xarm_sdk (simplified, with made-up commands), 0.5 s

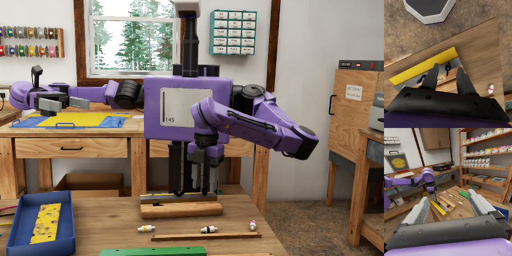R 482 -266 274, 32 95 -7, 95 -31 5, 94. L 456 120 57, 0 0 -100, 31 95 0, 43. Camera 1385 232 413, -97 -16 -20, -17 99 2
right.set_servo_cartesian([481.5, -266.4, 273.6, 145.4, -85.1, 106.2])
right.set_gripper_position(850)
left.set_servo_cartesian([456.2, 120.5, 56.9, -179.9, -0.3, 161.8])
left.set_gripper_position(391)

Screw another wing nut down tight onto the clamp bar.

right.set_servo_cartesian([481.5, -266.6, 273.6, 145.3, -85.1, 106.3])
left.set_servo_cartesian([456.2, 120.0, 55.7, -179.9, -0.3, 145.4])
left.set_gripper_position(17)
